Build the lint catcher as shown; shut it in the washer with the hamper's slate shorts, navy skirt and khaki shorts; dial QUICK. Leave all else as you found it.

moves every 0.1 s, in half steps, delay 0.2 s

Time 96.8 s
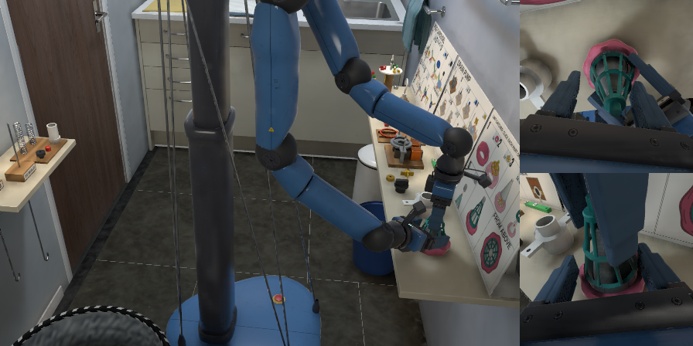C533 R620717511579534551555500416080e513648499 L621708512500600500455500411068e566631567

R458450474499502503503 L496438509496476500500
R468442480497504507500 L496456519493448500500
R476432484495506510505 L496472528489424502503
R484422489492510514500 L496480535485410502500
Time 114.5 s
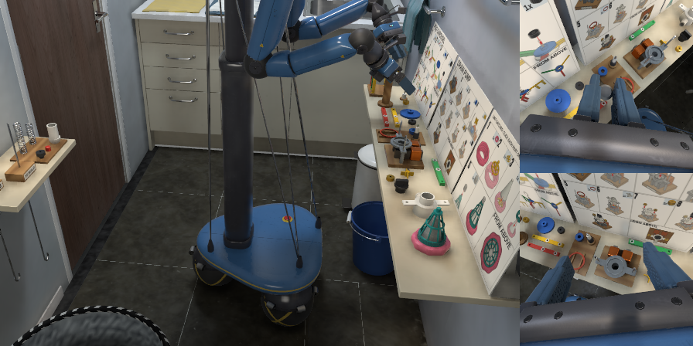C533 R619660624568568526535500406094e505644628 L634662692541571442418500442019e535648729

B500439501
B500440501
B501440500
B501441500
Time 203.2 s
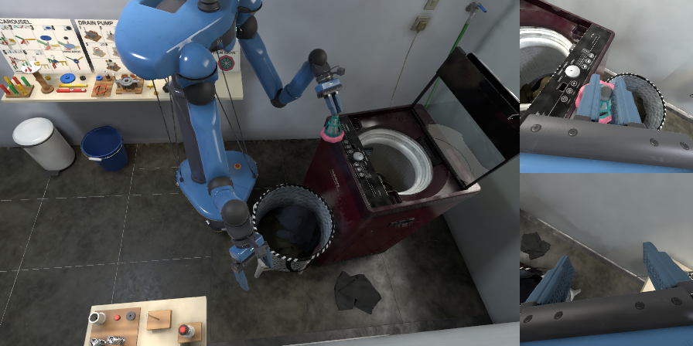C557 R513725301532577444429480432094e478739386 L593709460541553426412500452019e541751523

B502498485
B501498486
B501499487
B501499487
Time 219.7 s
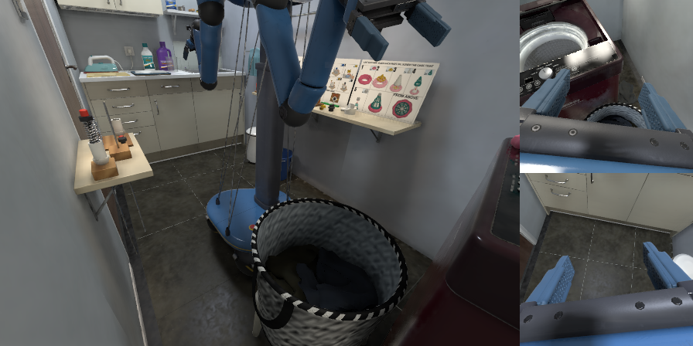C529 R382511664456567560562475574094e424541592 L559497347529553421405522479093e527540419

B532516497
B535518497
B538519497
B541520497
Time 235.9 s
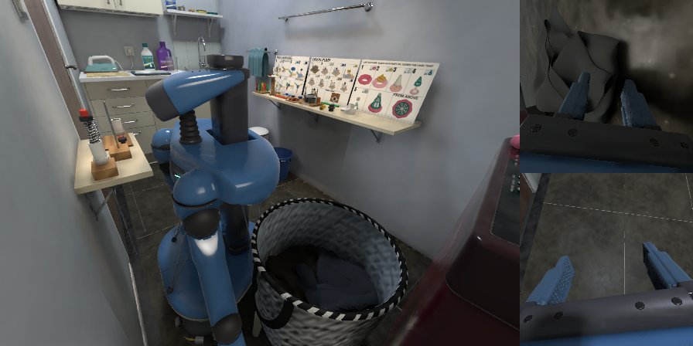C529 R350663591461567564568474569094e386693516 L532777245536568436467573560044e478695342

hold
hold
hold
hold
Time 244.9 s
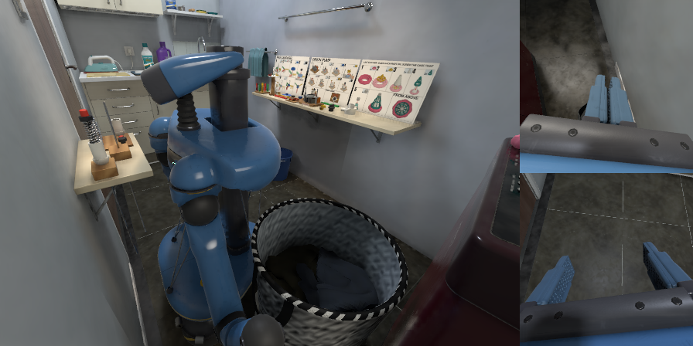C529 R350648590461567564568474569094e386680517 L518644252523561425403505474007e483677333

R500460500e500460500 L500458500e500460500
R500462500e500462498 L500462500e500460500
R500460500e500460500 L500460500e500460500
R500462500e500460498 L500460500e500460500
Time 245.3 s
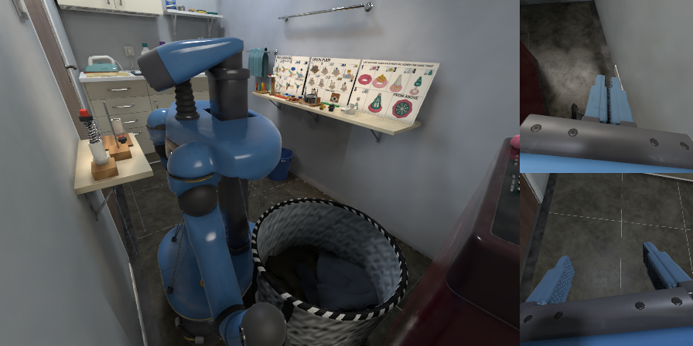C529 R350639590461567564568474569094e386671517 L518635252523561425403505474007e483668333

R500460502e500460500 L500458500e500458498
R500462502e500460500 L500460502e500460500
R500462500e500462498 L500460502e500460500
R500462500e500462498 L500460500e500460500
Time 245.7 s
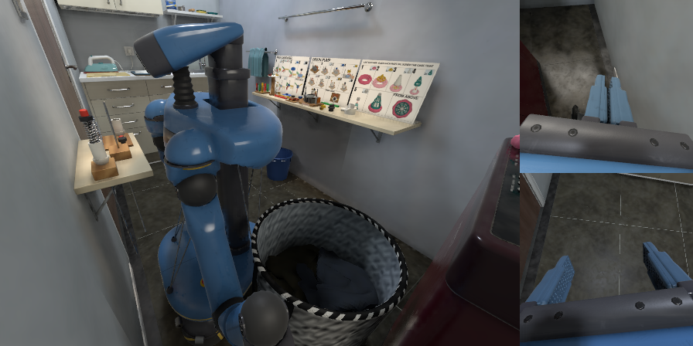C529 R350631591461567564568474569094e386662517 L518627252523561425403505474007e483659333

R500458500e500460500 L500458500e500458498
R500460500e500460500 L500458500e500458498
R500460500e500460500 L500456500e500458498
R500462500e500460500 L500458500e500460500
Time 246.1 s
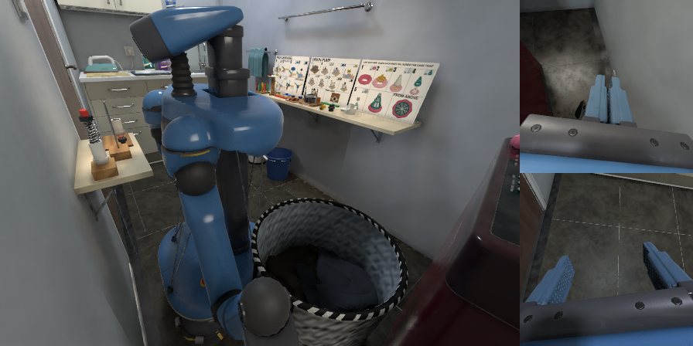C529 R350621591461567564568474569094e386653517 L518617252523561425403505474007e483650333

R500460500e500460500 L500458502e500458498
R500462500e500462500 L500460502e500460500
R500460502e500460500 L500458500e500460498
R500460502e500460500 L500460500e500460500
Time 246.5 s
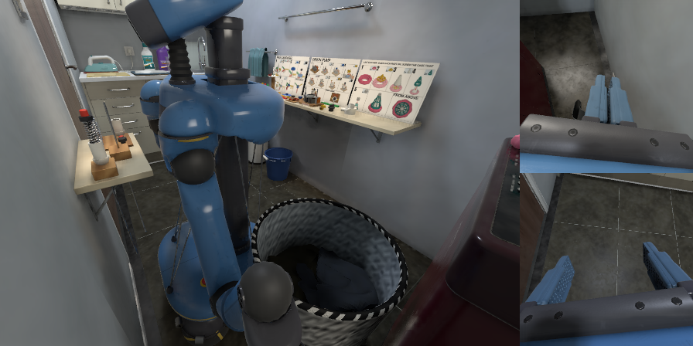C529 R350614590461567564568474569094e386645517 L518609252523561425403505474007e483641333

R500460500e500460500 L500460500e500460500
R500462500e500462498 L500460502e500460500
R500462500e500462498 L500460502e500460500
R500462500e500462498 L500460500e500460500
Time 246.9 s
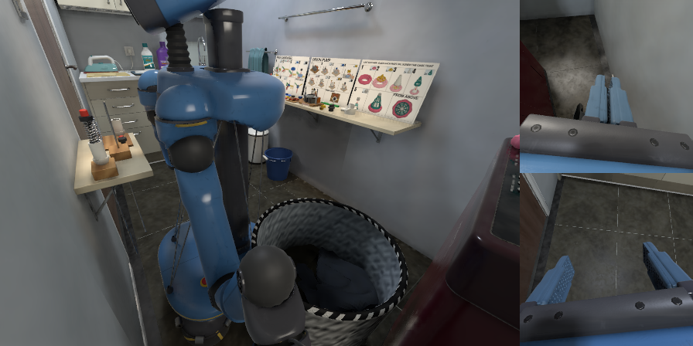C529 R350604591461567564568474569094e386636517 L518600252523561425403505474007e483632333

R500462500e500460500 L500460500e500460498
R500460500e500460500 L500458500e500460498
R500460500e500460500 L500458502e500460500
R500466502e501462496 L500464502e498462502
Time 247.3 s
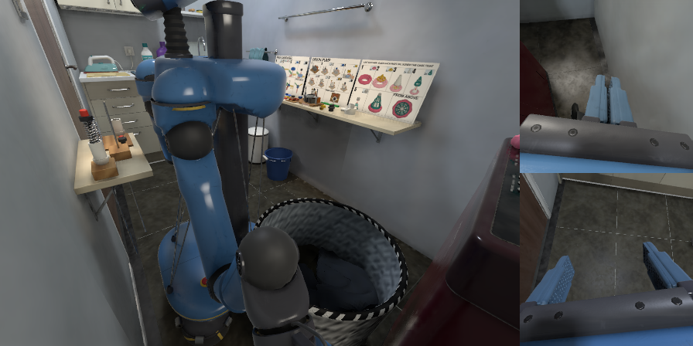C529 R350595590461567564568474569094e386627517 L518591252523561425403505474007e483624334

R500474502e504468490 L500472500e495466507
R500482500e503476492 L500480500e497476506
R500490498e501488496 L500488500e498488502
R500496500
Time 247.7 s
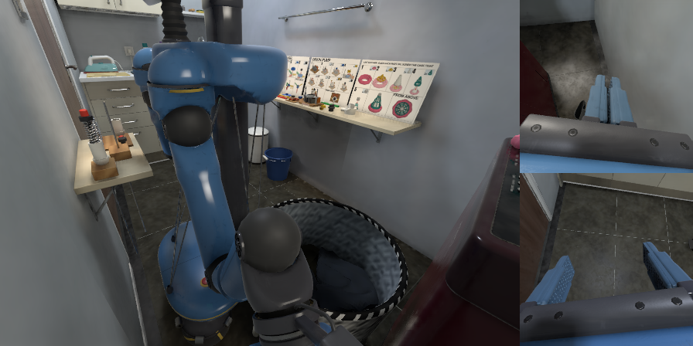C529 R350588591461567564568474569094e386619516 L518584252524561425404505474007e483616334

hold
L498496502
hold
hold
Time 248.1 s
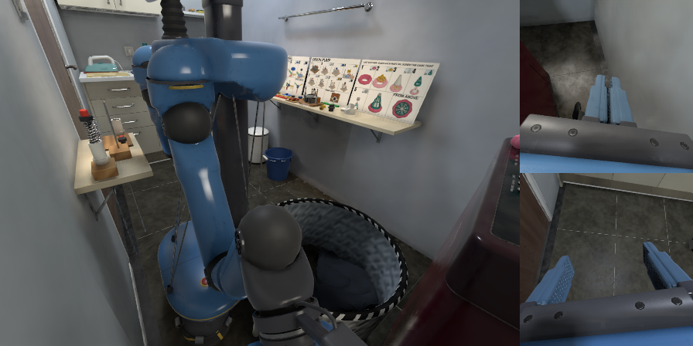C529 R350587591461567564568474569094e387617515 L518583252523561425403505474007e483614335

hold
R500496500 L500496500
R500490500e500492500 L500490500e502490498
R500484500e500482500 L500480500e500482498
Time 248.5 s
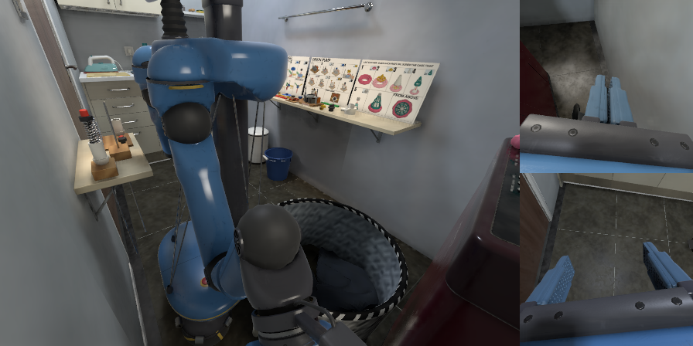C529 R350587591461567564568474569094e387617516 L518583252523561425403505474007e482614335

R500476500e500476498 L500472502e500474500
R500470500e500468498 L500468502e500468500
R500462500e500462500 L500460500e500460498
R500454502e499456504 L500452500e503456494
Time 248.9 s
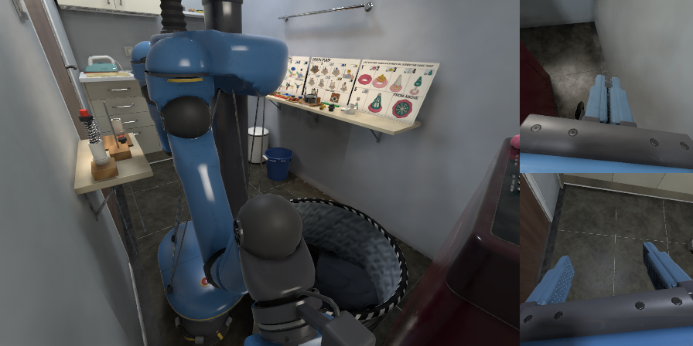C529 R351583590461567564568474569094e386614516 L518579252523561425403505474007e483611334

R500448502e496454510 L500446502e505452493
R500452500e497456506 L500450502e503454494
R500458500e500460500 L500456500e500458498
R500460500e500460498 L500460500e500458500
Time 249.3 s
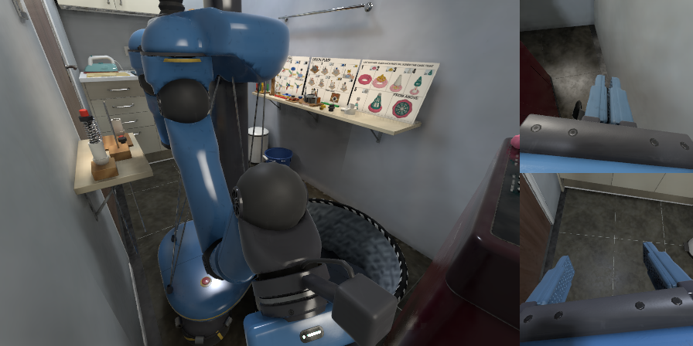C529 R351572591461567564568474569094e386604517 L518568252523561425403505474007e483601334

R500460500e500460498 L500460500e500460500
R500460502e500460500 L500458500e500458498
R500458502e500460502 L500456502e503458496
R500460500e500460500 L500458502e502460498
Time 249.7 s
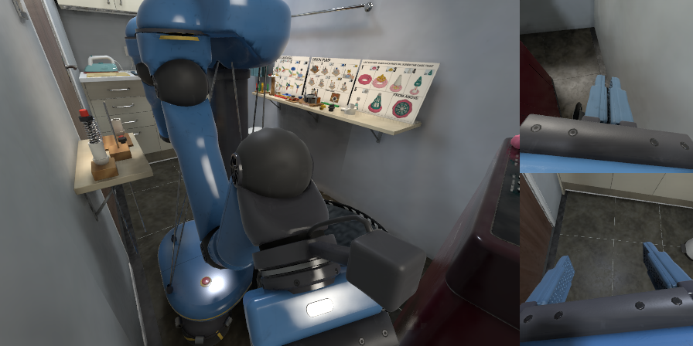C529 R351563590461567564568474569094e386595517 L518559252523561425403505474007e483592334

R500462500e500462498 L500460500e500460500
R500464500e501462496 L500462500e500460500
R500460500e500460500 L500458502e500458498
R500460502e500460500 L500456502e500458498
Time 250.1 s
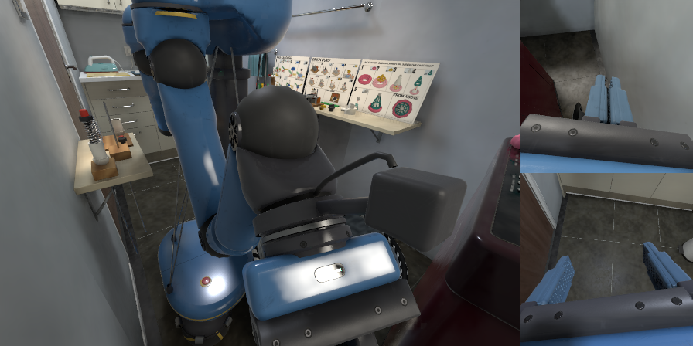C529 R351554590461567564568474569094e386586517 L518550252523561425403505474007e483583333

R500462502e500460498 L500460500e500460500
R500460500e500460500 L500458500e500458498
R500460500e500460500 L500458500e500458498
R500458500e500458502 L500456502e500458498
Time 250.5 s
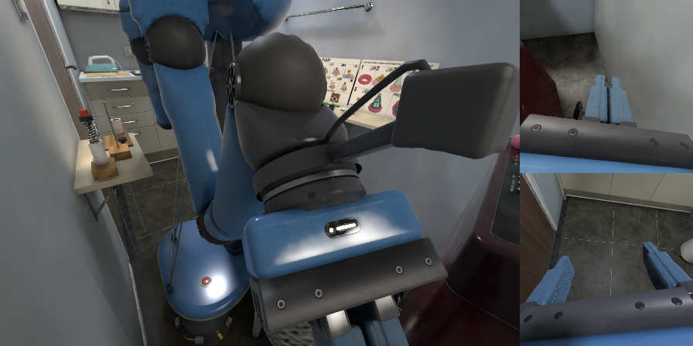C529 R351546591461567564568474569094e386577517 L518542252523561425403505474007e483574334

R500460500e500460500 L500460502e500460500
R500460502e500460500 L500458500e500460498
R500460502e500460500 L500458500e500458498
R500460500e500460500 L500458502e500458498
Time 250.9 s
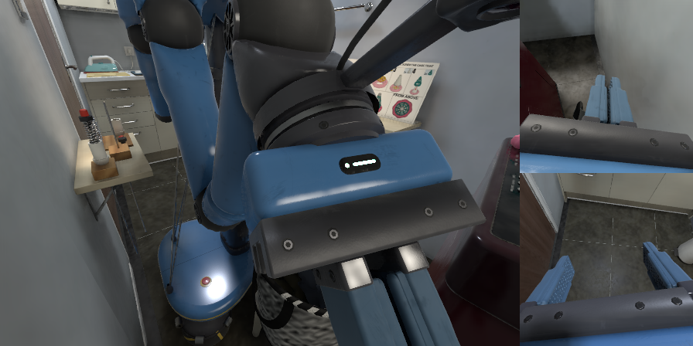C529 R351538590461567564568474569094e386568517 L518533252523561425403505474007e483565333

R500460500e500460500 L500460502e500460500
R500462500e500462498 L500460500e500460500
R500462500e500462498 L500460500e500460500
R500462500e500462498 L500460502e500460500
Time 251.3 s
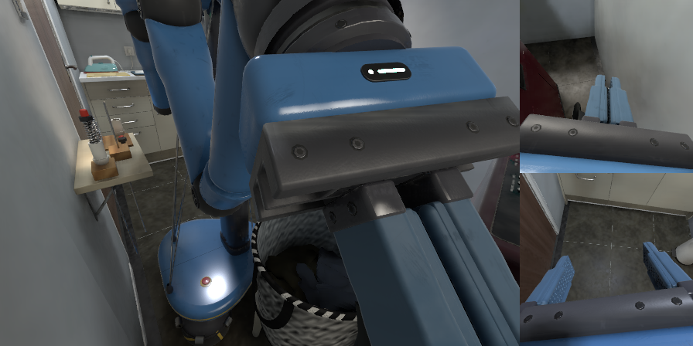C529 R351529590461567564568474569094e386560517 L518525252523561425403505474007e483556333

R500460502e500460500 L500458502e500458498
R500460502e500460500 L500456500e500458498
R500462500e500460498 L500460500e500460500
R500466500e501464494 L500466500e497462504
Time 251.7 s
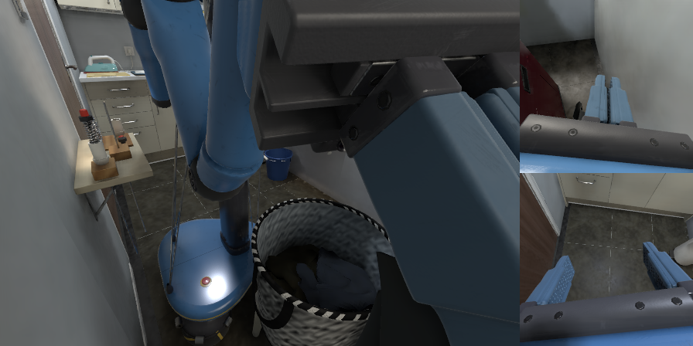C529 R351519591461567564568474569094e386551517 L518515252523561425403505474007e483548334

R498474500e504468490 L500474502e495468507
R498484500e501480492 L500480502e497478504
R500492500e500490498 Le500490500
hold
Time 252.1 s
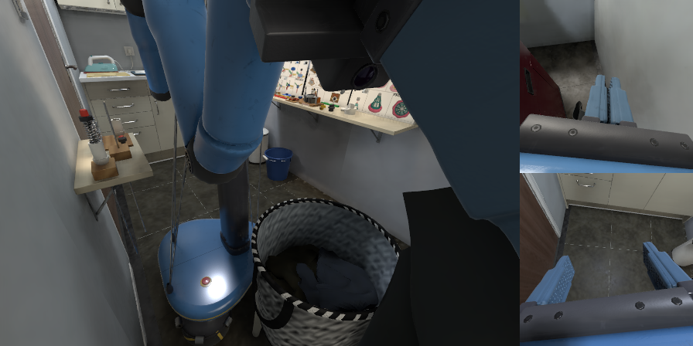C529 R350512590461567564568474569094e386543516 L518508252523561425403505474007e483539335

hold
hold
hold
hold
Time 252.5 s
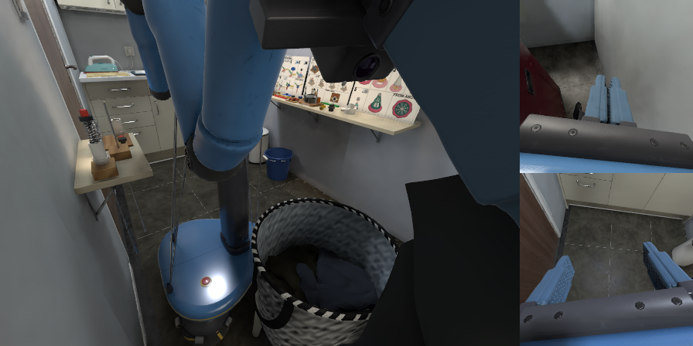C529 R350512590461567564568474569094e386542515 L518508252523561425403505474007e482538335

hold
hold
L509462479
L519428459498500498500
L522418453496500497500
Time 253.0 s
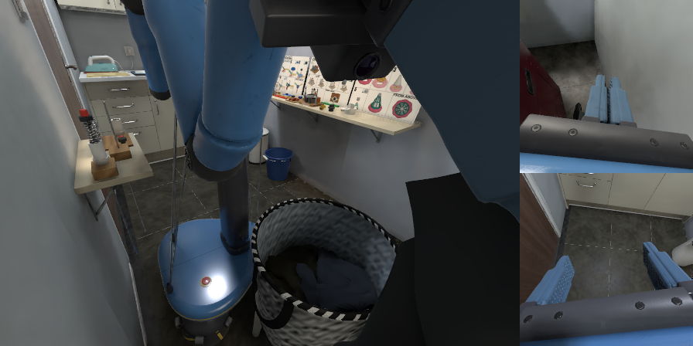C529 R350512590461567564568474569094e386542516 L518507252523562425403505474007e483538335

L522422455496500497500
L522418455496500497500
L522418455496500497500
L521418457497500495500
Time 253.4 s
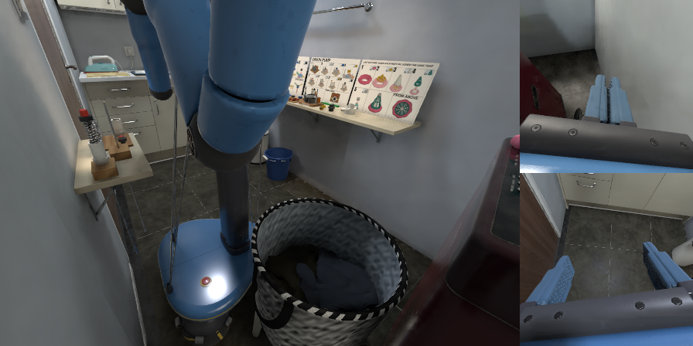C529 R351511590461567564568474569094e386542516 L523489241525560423404507474007e489526322

L521418457497500495500
L521418459
L521418461498500498500
L520416463
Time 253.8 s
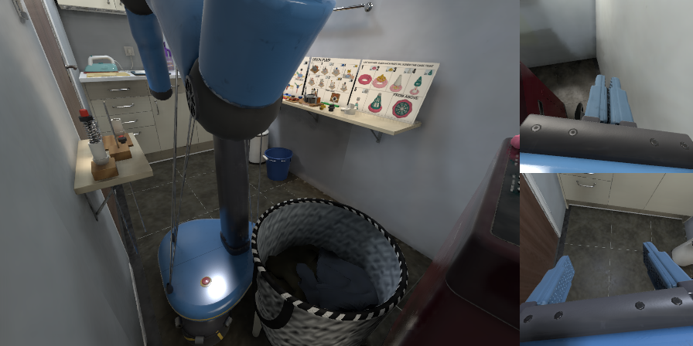C529 R350512590461567564568474569094e386542516 L528472231526558422404508474007e494510311

L518416464499502496500
L518416466
L517416468499500496500
L515416468
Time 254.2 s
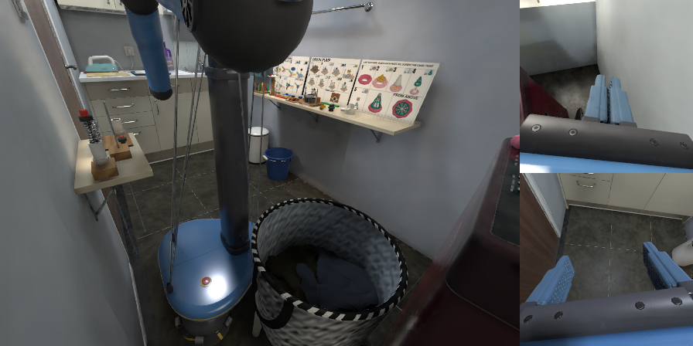C529 R350511590461567564568474569094e386542516 L532454222526557422404510475007e498492303

L515416468498502498500
L515416470499502496500
L517414470
L515416468501500496500
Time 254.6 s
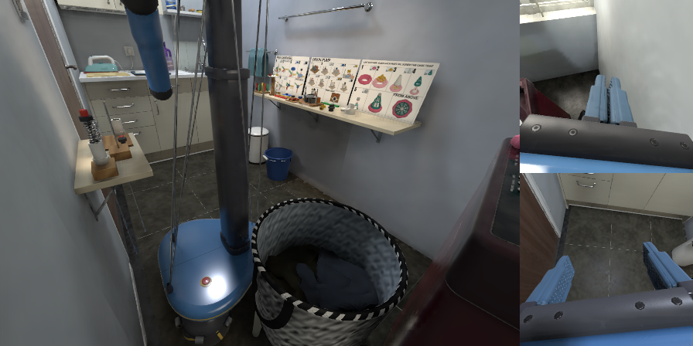C529 R350511590461567564568474569094e386542516 L536435215527556422404512476007e500472299

L513422472
L507450485
hold
L502498498
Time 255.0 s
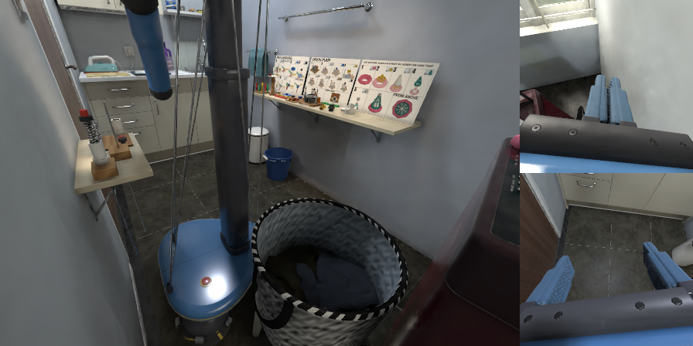C529 R350511590461567564568474569094e386542516 L539419208528557422404514476007e499448300

hold
hold
hold
hold
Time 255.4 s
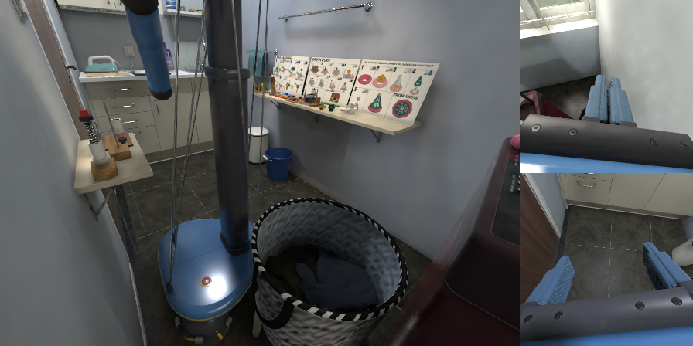C529 R351511590461567564568474569094e386542516 L540418208528556422404514476007e499445300

hold
B494496504
B483490512
B472483520
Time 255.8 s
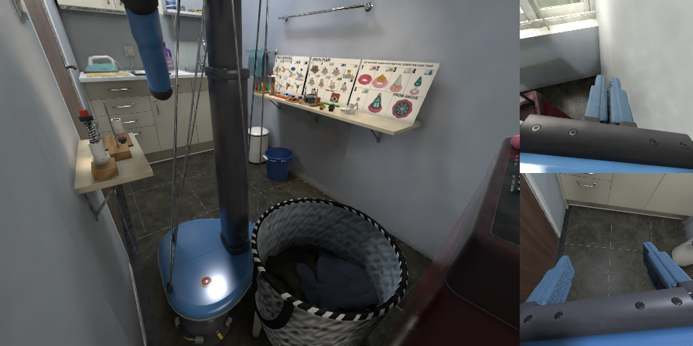C529 R350511590461567564568474569094e386542516 L540418208528556422404514476007e499445300

B465479524
B463477525
B466480523
B475485518
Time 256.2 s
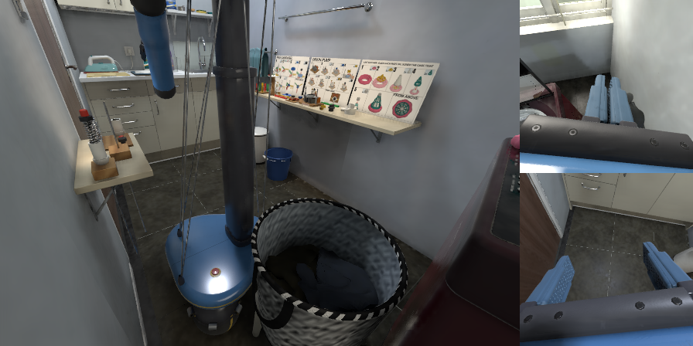C529 R348511595458566562564474572094e388542523 L557419223532556424405514471007e512445315

B487492510
B493499507
L490506484 B485504513
B470506525
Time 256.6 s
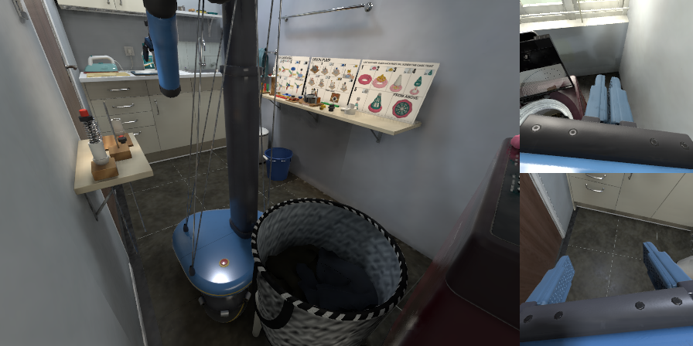C529 R346512604454567559560475576094e390542532 L576417245536556425407514466007e525445330

B456507536
B448508542
B445509544
B451508540
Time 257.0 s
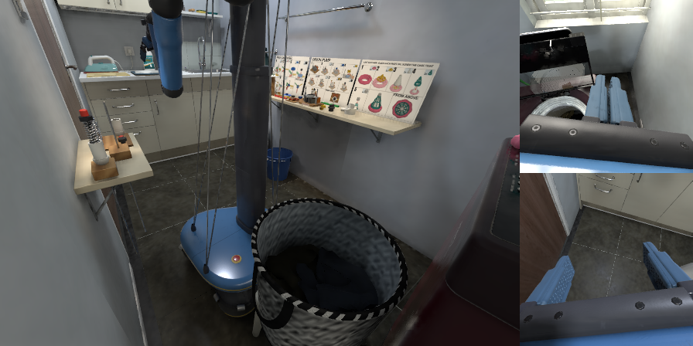C529 R346511598450567555553474580094e395542532 L606418259543556429411515457007e544445340

L485498491500502498500 B461506533
B476504522
B490502509
hold
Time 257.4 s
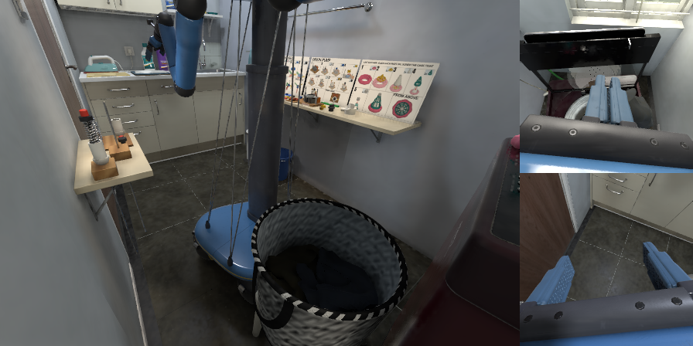C529 R351511596443566548544475586094e406542535 L648419290550556434415514448007e577445363

hold
hold
hold
hold
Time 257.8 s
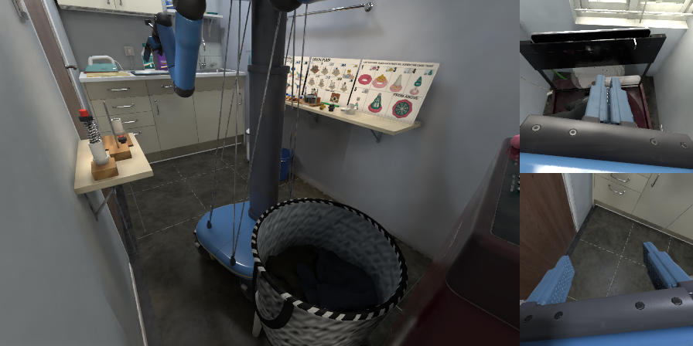C529 R349512595443567548543474586094e407542535 L648418290551556434416515448007e581446366

hold
hold
hold
hold
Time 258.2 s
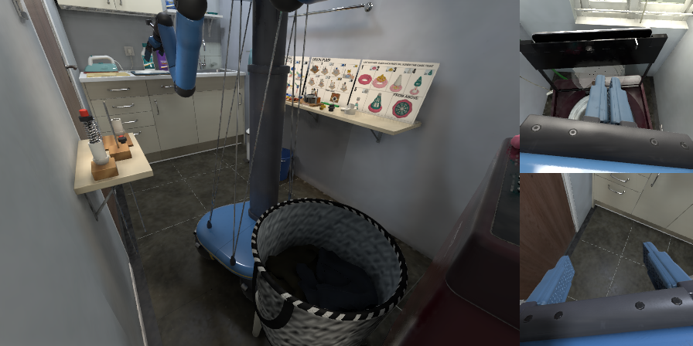C529 R350511595443567548543474586094e407542535 L649418291550556434416514448007e581446366

hold
hold
hold
hold
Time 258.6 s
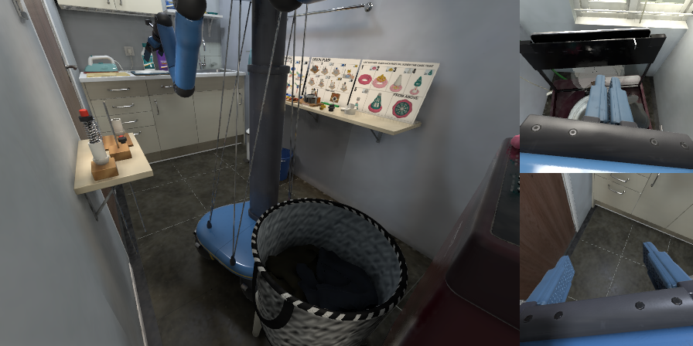C529 R349511595443567548543474586094e407542535 L648418291550556434416514448007e581446366

hold
hold
hold
hold
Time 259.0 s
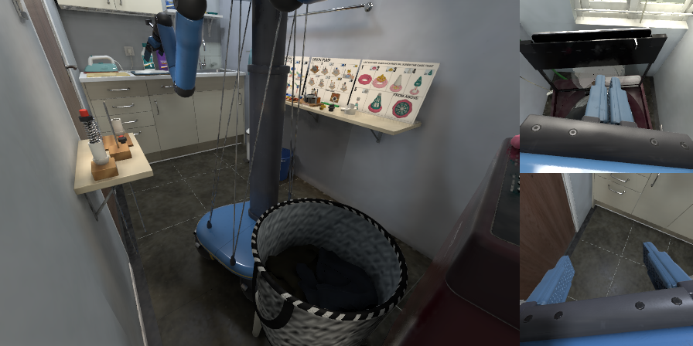C529 R350511595443567548543474586094e407542535 L649418291550556434416514448007e581446366

hold
hold
hold
hold
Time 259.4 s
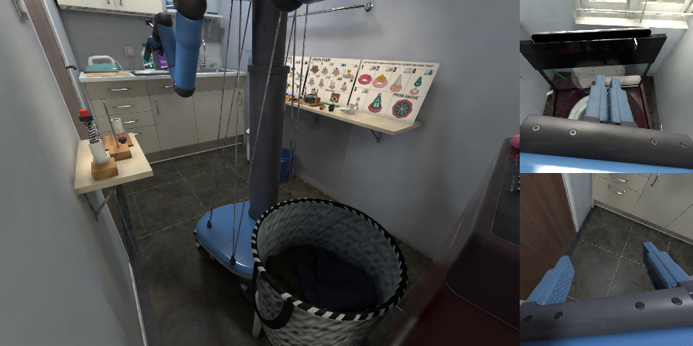C529 R350511595443567548543474586094e407542535 L649418291550556434416514448007e581446366

hold
hold
hold
hold
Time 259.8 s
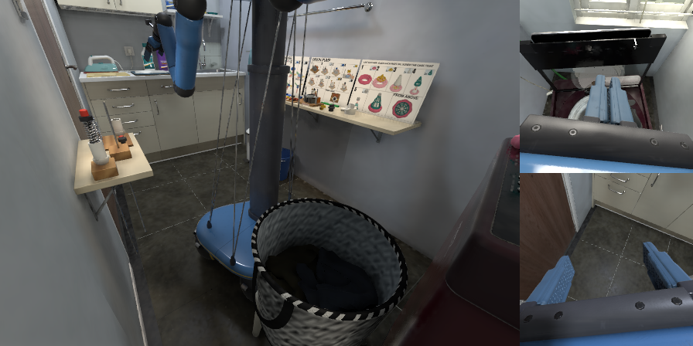C529 R350511595443567548543474586094e407542535 L648418291550556434416514448007e581446366

hold
hold
hold
hold
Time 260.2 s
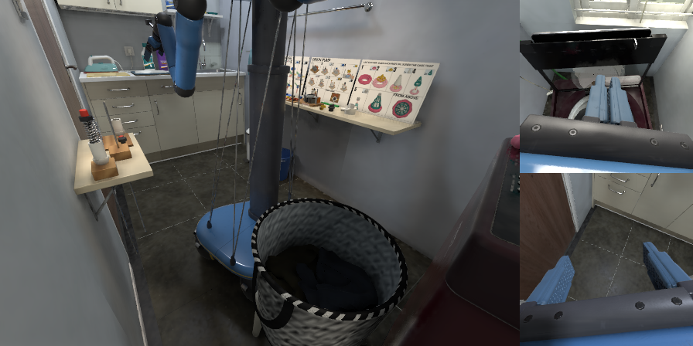C529 R350511595443567548543474586094e407542535 L649418291550556434416514448007e581446366

hold
hold
hold
hold
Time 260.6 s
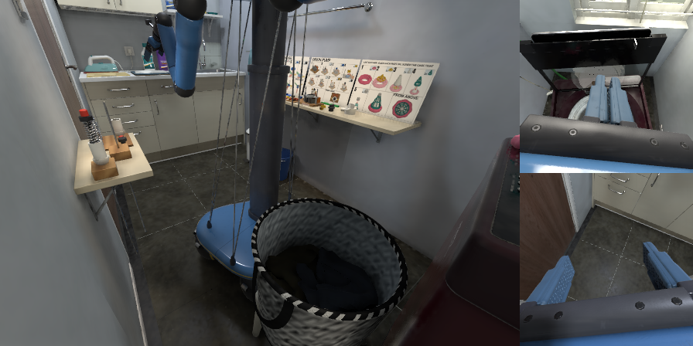C529 R350511595443567548543474586094e407542535 L648418291550556434416514448007e581446366

hold
hold
hold
hold
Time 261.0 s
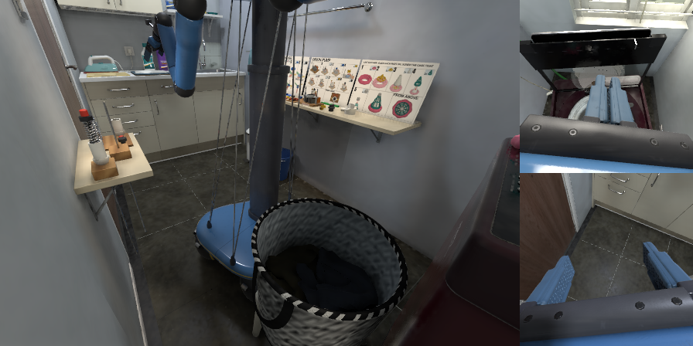C529 R350511595443567548543474586094e407542535 L648418291550556434416514448007e581446366

hold
hold
hold
hold
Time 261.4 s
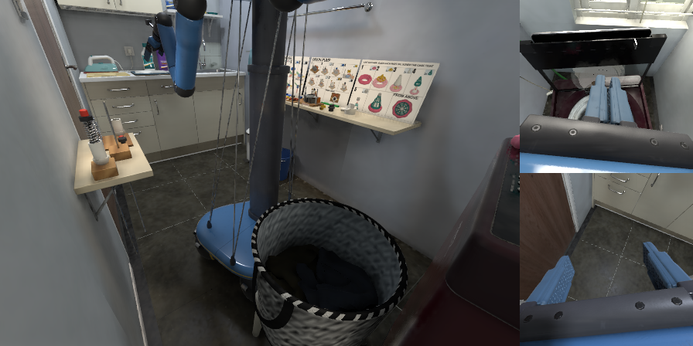C529 R350511595443567548543474586094e407542535 L649418291550556434416514448007e581446366

hold
hold
hold
hold
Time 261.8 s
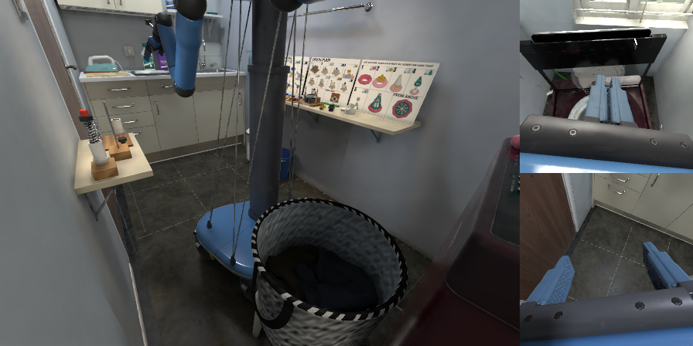C529 R350511595443567548543474586094e407542535 L648418291550556434416514448007e581446366

hold
hold
hold
hold
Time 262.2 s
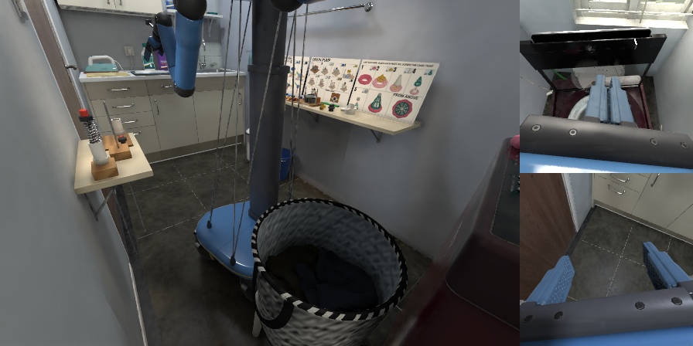C529 R350511595443567548543474586094e407542535 L648418291550556434416514448007e581446366

hold
hold
hold
hold
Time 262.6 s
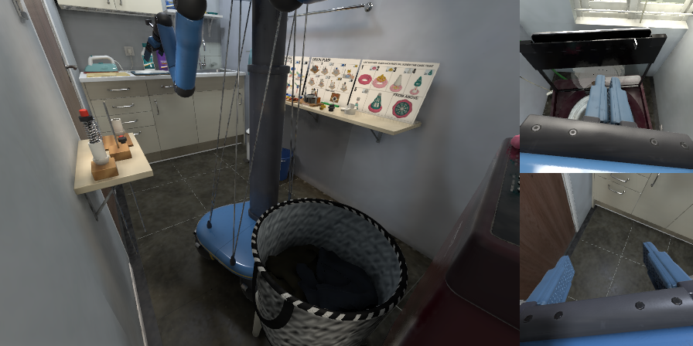C529 R350511595443567548543474586094e407542535 L649418291550556434416514448007e581446366

hold
hold
hold
hold
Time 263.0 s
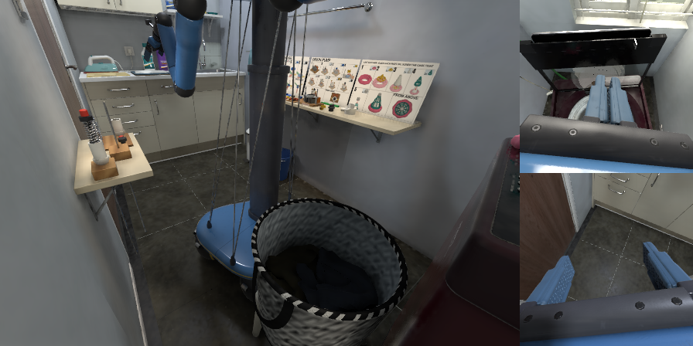C529 R350511595443567548543474586094e407542535 L648418291550556434416514448007e581446366

hold
hold
hold
hold
